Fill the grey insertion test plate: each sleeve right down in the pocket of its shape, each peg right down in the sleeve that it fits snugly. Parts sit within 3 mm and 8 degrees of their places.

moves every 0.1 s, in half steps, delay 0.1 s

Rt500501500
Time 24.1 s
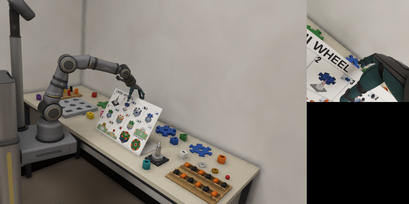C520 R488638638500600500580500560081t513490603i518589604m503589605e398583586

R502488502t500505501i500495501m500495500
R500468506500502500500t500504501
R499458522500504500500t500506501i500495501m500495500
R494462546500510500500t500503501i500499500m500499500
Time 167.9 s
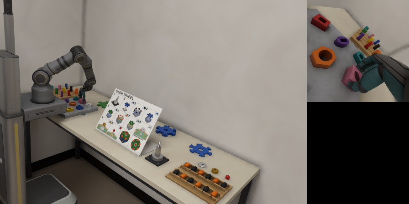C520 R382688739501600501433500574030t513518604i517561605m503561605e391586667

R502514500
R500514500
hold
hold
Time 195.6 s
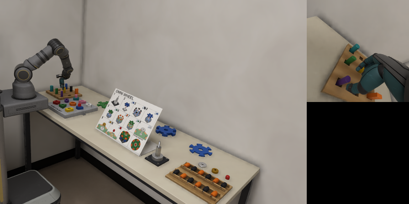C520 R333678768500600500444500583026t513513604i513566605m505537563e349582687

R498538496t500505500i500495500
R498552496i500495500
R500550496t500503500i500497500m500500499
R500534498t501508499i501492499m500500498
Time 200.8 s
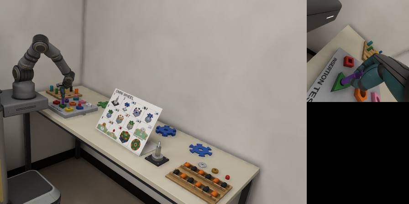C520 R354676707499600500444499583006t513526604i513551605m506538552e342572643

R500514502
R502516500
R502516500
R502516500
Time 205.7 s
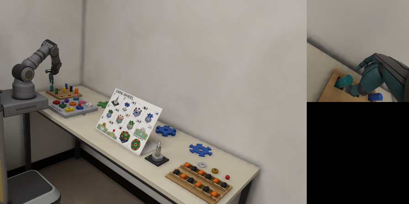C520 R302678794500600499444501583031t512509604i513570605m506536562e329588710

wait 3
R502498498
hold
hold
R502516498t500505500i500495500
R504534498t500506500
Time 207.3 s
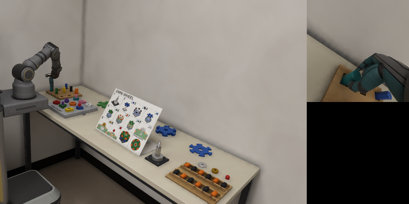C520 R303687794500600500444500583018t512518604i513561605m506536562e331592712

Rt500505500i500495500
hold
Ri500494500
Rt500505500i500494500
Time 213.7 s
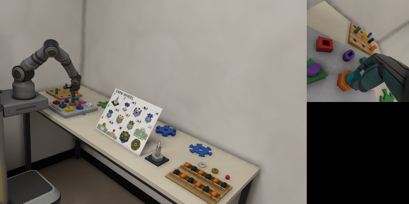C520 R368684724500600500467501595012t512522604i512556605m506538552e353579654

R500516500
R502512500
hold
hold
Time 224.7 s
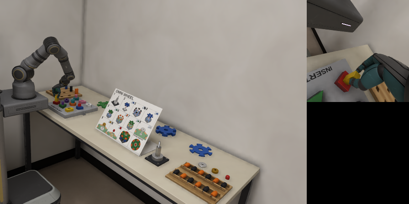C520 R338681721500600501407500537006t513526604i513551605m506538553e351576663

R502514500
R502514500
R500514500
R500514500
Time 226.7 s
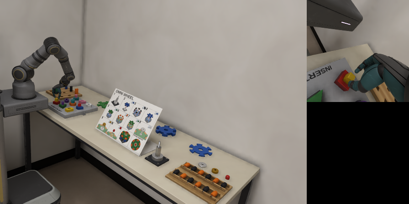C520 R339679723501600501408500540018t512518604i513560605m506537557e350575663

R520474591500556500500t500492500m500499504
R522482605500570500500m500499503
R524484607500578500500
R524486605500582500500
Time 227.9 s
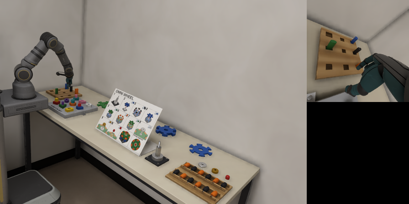C520 R349673767499600498506502600032t513509604i513570605m506536562e333572689

R522502591502572498500e372530605
R524504593502570498500e366550607
R524504597502568496500e368574603
R522508593502558494500
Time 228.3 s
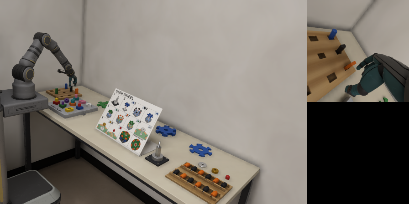C520 R352674780498600498540502591032t513509604i513570605m506536562e319576702

R515520577502544494500
R510528550500526494500
R507524526500514496500
hold
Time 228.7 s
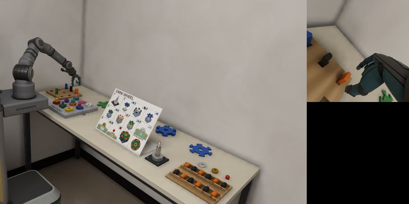C520 R355677793499600499564501577032t513509604i513570605m506536562e304589715

hold
R502500498
hold
hold
hold
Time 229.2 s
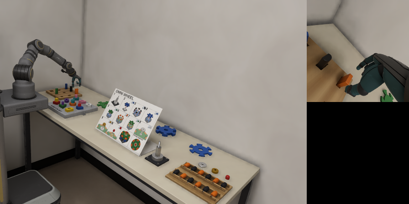C520 R356678794500600499566500575032t513509604i513570605m506536562e303591717

hold
R504498496
hold
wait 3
R500518500t500505500i500495500
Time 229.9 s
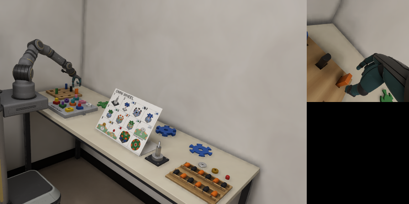C520 R356678794500600499566500575032t513509604i513570605m506536562e303591717

R500536502502500502500
R500548502t500502500i500499500
R502546502t500506500i500496500
R502532500t500501500i500498500
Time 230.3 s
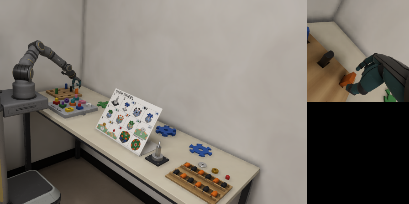C520 R356684794500600500566501575027t513512604i513567605m506536562e304593718

Rt500504500i500495500
Rt500499500i499500500
Ri500501500
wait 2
Rt500506500i500494500
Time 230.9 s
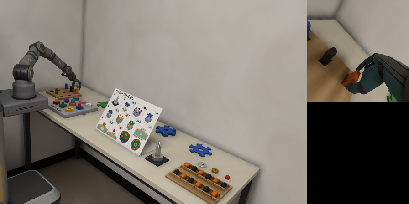C520 R356687795500600500566500575024t513514604i513565605m506536562e305595719

Rt500511500i500488500
Rt500503500i500497500
Rt501509498i501492498m500500499
Rt501514496i502487496m500500497
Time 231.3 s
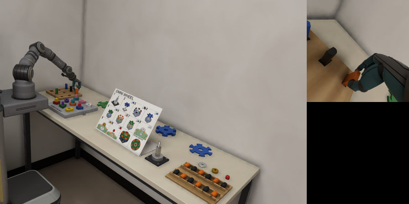C520 R356687795500600500566500575015t513520605i513558606m506536562e305595719

Rt501516496i502485496
R502488496500498500500m500500497
R506468492t501515496i501485496m500500497
R517448479500492500500
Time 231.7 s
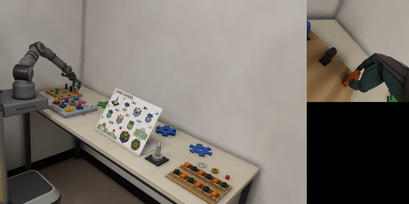C520 R356685794500600500565500576012t513522604i513556605m506536558e305594719

R532436457500484500500m500500497
R545434426500470502500
R554434400500456502500
R551434382500442502500m500500498e637408369
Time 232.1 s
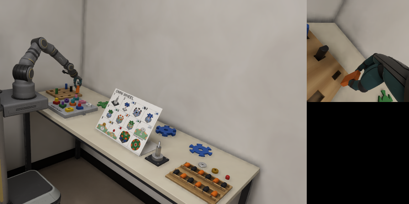C520 R361677787499600500558501582012t513522604i512556605m506536555e311585713

R541438376500430500500e626426355
R523446375500424500500
R505458376502422500500m500501499
R483474377502422500500
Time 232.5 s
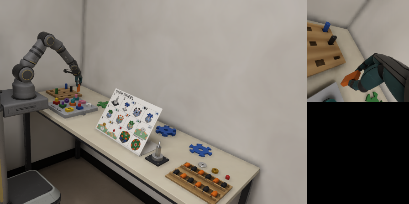C520 R366668767500600499524501597012t513522604i512556605m506536554e331572691

R463488374502424500500
R447506380500430502500
R436522389500442502500
R440536411500456504500
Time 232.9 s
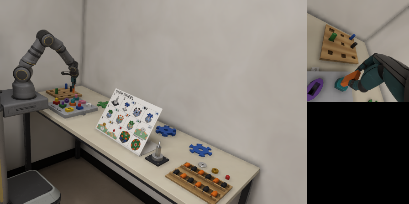C520 R360666747501600500484500599012t513522604i512556605m506537553e337568674

R452544438500472504500
R471540465
R485526483498492502500
hold
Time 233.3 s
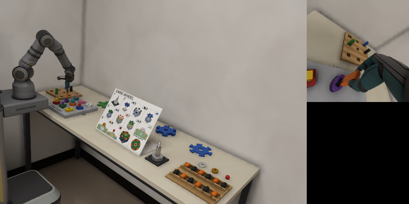C520 R353673737500600500468500595012t513522604i512556605m506537553e339568668

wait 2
R502500500
hold
R502502500
R500506500502498500500
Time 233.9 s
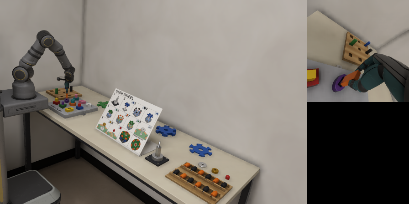C520 R352674737500600499467501595012t513522604i512556605m506537553e339568668

R500508500
R500508500502496500500
R500510498
R500512500
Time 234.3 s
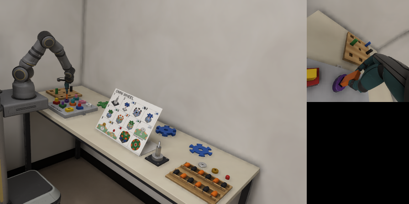C520 R352675737500600500466500594012t513522604i512556605m506537553e340569668

R500514500
R502514500
R502514500
R502514500
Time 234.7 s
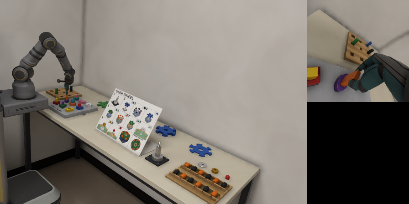C520 R352678737500600500466500594012t513522604i512556605m506537553e343571668

R500514500
R500516500
R500516500
R502516500
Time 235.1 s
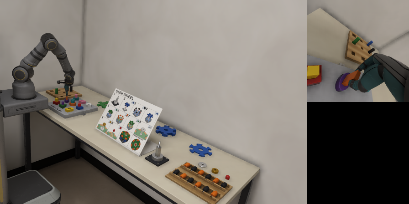C520 R352680737500600500466500594012t513522604i512556605m506537553e345572668

R502514500
R502514500
R500514500
R500514500
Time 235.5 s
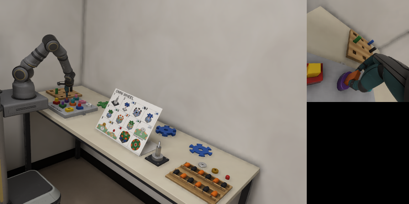C520 R352682737500600500466500594012t513522604i512556605m506537553e347574668

R500514500
R502514500t500515496i503485495
R502516500
R502514500
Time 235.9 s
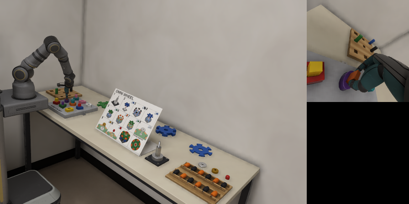C520 R352685737500600500466500594012t512522604i513556605m506537553e350576668

R500510500
hold
hold
hold
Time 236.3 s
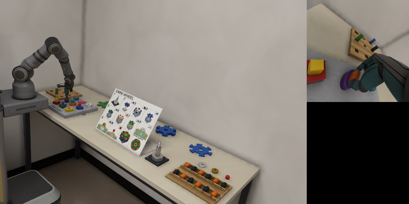C520 R352686737500600500466500594012t512522604i514556605m506537553e351577668

R502500500t501511497i501489497
R502498500t500504499i500496499
Rt500499500i500501500
Rt500499500i500501500
R500496500t500498500i500502500
R500492500t500498500i500502500
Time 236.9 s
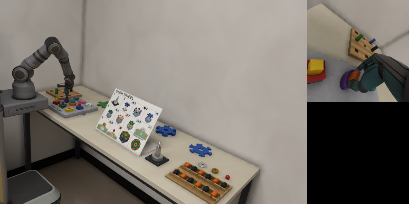C520 R352686737500600500466500594015t512520604i513558605m506537553e351577668

R498474500t500494500i500506500m500500501
R496454504t500497500i500503500m500499504
R487444516500496500500t501497500i500503500m500499506
R475448533500492500500m500499506
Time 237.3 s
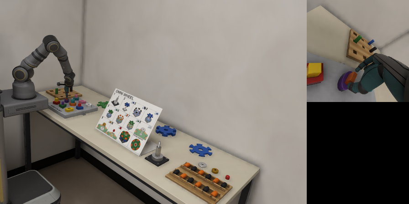C520 R352682737500600500466500594021t512516604i513562605m506537555e348574668

R452460560500482500500m499500505
R431472585500472500500m499500504
R412478607500462500500
R403482618500456500500
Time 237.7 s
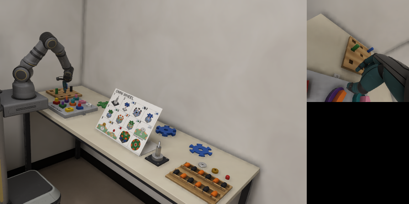C520 R344675747500600500456500590022t513515604i513563605m505536562e342571673

R397488624500452500500
R397494622500452500500
R403502614500458500500
R416508601500466500500
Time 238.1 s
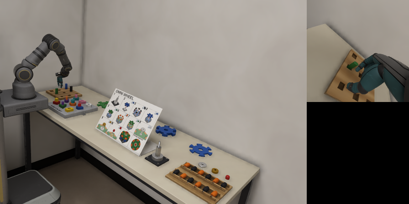C520 R328673767500600500434500575022t513515604i513563605m505536562e340575688

R437520576500476500500
R458530548502484500500
R479528525
R492516510
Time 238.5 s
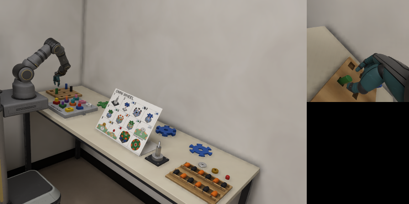C520 R318677779500600499424501565022t513515604i513563605m505536562e338583701

hold
hold
hold
R504518500500502500500t500505500i500496500
R504536502
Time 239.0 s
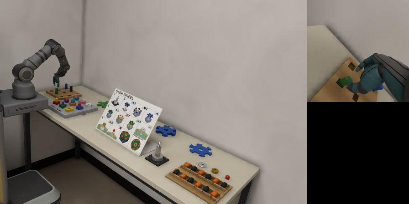C520 R317678780500600500424500565022t513515604i513563605m505536562e338585702

R504548502i500496500
R502546502
R502532500t500506499i500493499m500501499
Rt500500501i500499500m500501500
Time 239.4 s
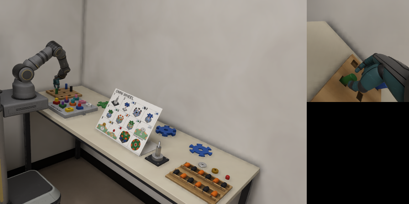C520 R318684781500600500424500565015t513520604i513559605m505536562e340589705

Rt500506499i500494499m500500499
Rt500498501i499502501m500500501
Rt500498500
hold
